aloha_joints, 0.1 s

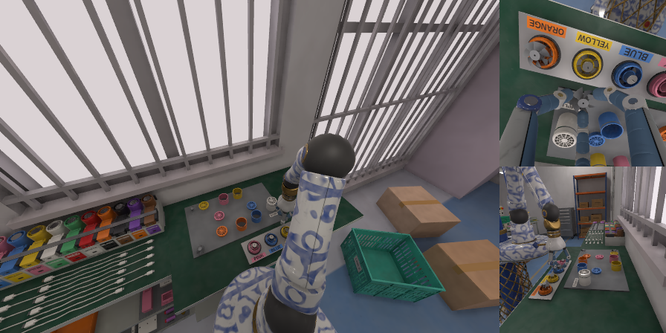R joints 47 29 13 120 -11 32 -101, 378 -233 845, 0 0 -100, 26 97 0, 35, tips 0 -24 146, 23 13 146, -22 13 146. Torso joints 513. Base. Camera 18 115 1548, 70 -32 -63, -42 -91 0
[0.819, 0.505, 0.219, 2.091, -0.196, 0.563, -1.769, 0.24, 0.000, -0.024, 0.146, 0.023, 0.013, 0.146, -0.022, 0.013, 0.146, 0.513, 0.000, 0.000, 0.000]

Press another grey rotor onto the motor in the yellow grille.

[0.836, 0.458, 0.185, 2.162, -0.158, 0.533, -1.692, 0.14, 0.000, -0.013, 0.141, 0.006, 0.004, 0.138, -0.007, 0.003, 0.139, 0.513, 0.000, 0.000, 0.000]
